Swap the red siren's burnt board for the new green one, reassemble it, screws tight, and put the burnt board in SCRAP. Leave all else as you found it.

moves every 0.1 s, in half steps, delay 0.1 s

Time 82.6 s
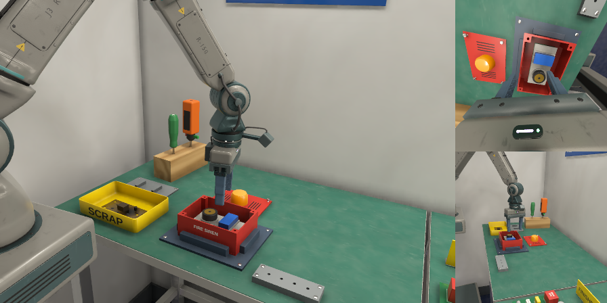C521 R504601440496600501484500401065e455474414

R516500550498438508500
R515500549498438508500
R515500549498438508500
R515500547498438508500
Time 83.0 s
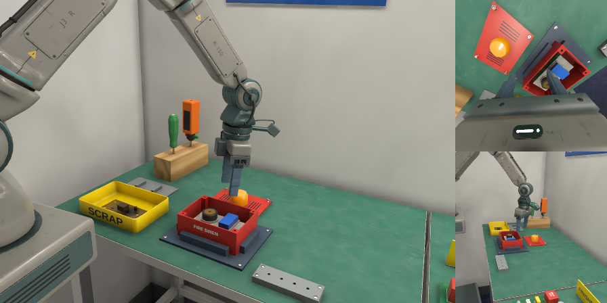C521 R507601451490599497531500405065e461480417

R517500548496438507500
R517500548495438504500
R515500547495440504500
R514502542495446504500
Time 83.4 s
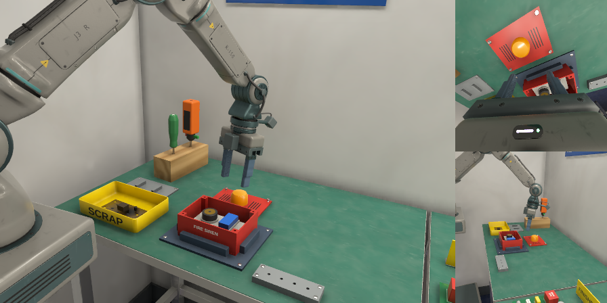C521 R510601461489599489570500429065e466487422

R512506532496456503500
R510510524496468503500
R505518516497480501500
R504524509498488499500
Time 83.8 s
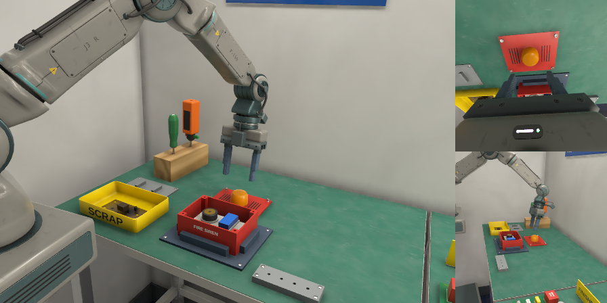C521 R513602468491598482590501456065e468494427

R503516504
R502506501500498500500
hold
hold
